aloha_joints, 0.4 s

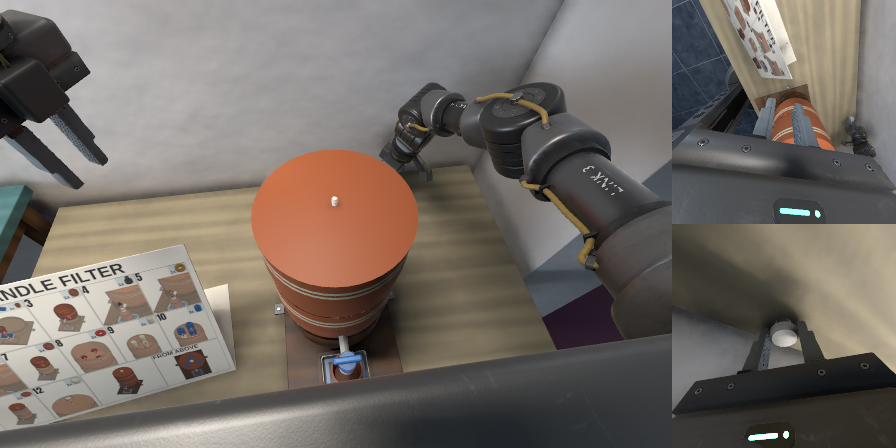R joints 75 12 -120 38 -43 17 83, 691 -222 24, 18 18 -97, -70 71 0, 37. L joints 143 35 -109 130 -71 40 -115, 382 221 471, 0 0 -100, 87 -49 0, 24. Torso joints 735. Base. Head -7 57. Camera 119 -9 717, 54 -7 -84, -13 -99 0
[2.494, 0.603, -1.910, 2.266, -1.235, 0.703, -2.001, 0.22, 1.315, 0.209, -2.086, 0.661, -0.748, 0.302, 1.456, 0.34, 0.735, 0.000, 0.000, 0.000, -0.131, 1.000]

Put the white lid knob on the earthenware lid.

[2.495, 0.604, -1.910, 2.268, -1.235, 0.702, -1.999, 0.22, 1.404, 0.265, -2.097, 0.822, -0.771, 0.269, 1.525, 0.30, 0.735, 0.000, 0.000, 0.000, -0.130, 1.000]
